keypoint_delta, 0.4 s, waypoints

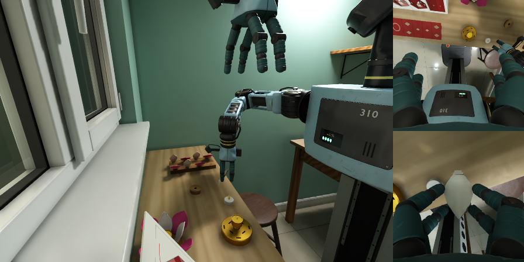R 118 404 669, 0 100 2, 18 -2 98, 37, tips 19 -27 131, 19 27 131, -19 23 131, -19 -24 130. L 110 -13 391, 0 100 0, -29 0 96, 112, tips 19 66 131, 19 -66 131, -19 -66 131, -19 66 131. Base. Camera 498, -1 30 95, 100 3 0

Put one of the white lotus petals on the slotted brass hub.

R541504376532499521467499481t500503499i500496500m500501500r500500500 L500500500501499500501500500 B500500500
